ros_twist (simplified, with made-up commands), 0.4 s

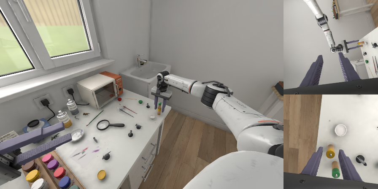R 547 -492 55, 0 0 -100, 93 37 0, 46. L 431 29 313, 0 -100 0, 8 0 -100, 46. Base. Head -35 34. Camera 143 -51 578, 68 -47 -56, -57 -82 0

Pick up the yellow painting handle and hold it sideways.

right_twist: {linear: {x: 0.000, y: 0.000, z: -0.020}, angular: {x: 0.00, y: 0.00, z: 0.00}}
right_gripper: {position: 0.046}
left_twist: {linear: {x: 0.000, y: 0.000, z: 0.000}, angular: {x: 0.00, y: 0.00, z: 0.00}}
left_gripper: {position: 0.046}
cmd_vel: {linear: {x: 0.000, y: 0.000}, angular: {z: 0.000}}
head: {pan: 0.00, tilt: 0.00}
